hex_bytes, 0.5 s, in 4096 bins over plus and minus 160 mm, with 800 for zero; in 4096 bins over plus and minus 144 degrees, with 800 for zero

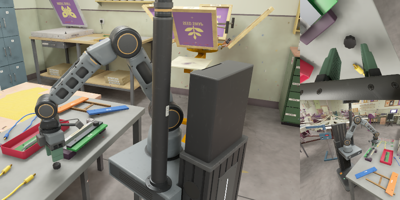R -340 527 779, 0 100 1, 67 1 -75, 40. Base. Camera 586, 0 37 93, 100 -1 0

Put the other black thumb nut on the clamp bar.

7FC7FE87D7FE7FD7E793F800800800
